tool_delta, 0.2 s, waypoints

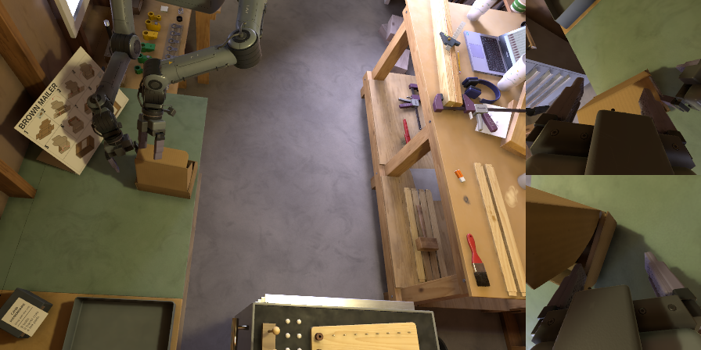R -346 1296 636, 29 90 -33, -91 15 -39, 94. L -235 1103 599, -8 78 -62, -66 42 62, 89. Base. Camera 2238, 13 89 43, 99 -15 0

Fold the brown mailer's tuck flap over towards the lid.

R495503510500500501500 L484516508499499500500 B500500500
